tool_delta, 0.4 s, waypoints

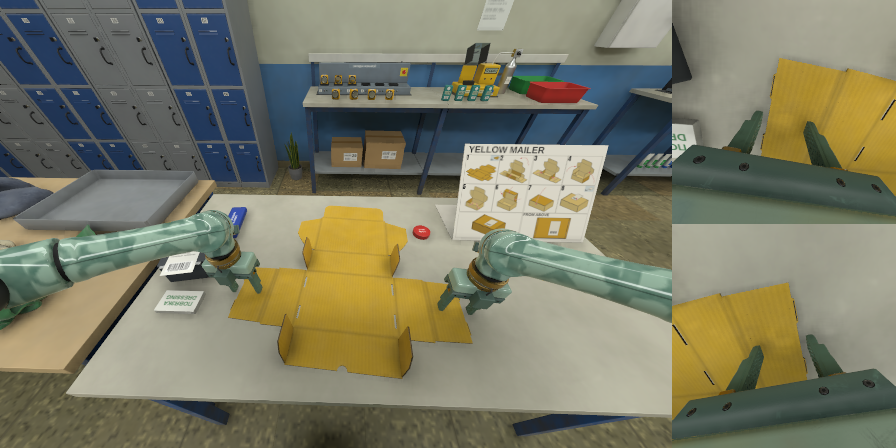R 296 523 268, -9 100 0, 99 9 -10, 60. L -237 523 323, 9 100 -1, 99 -9 -11, 58. Base. Head 5 43. Camera 1323, 0 68 74, 100 0 0

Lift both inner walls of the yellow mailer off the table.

R500490508500500500500 L500510508500500500500 B500500500
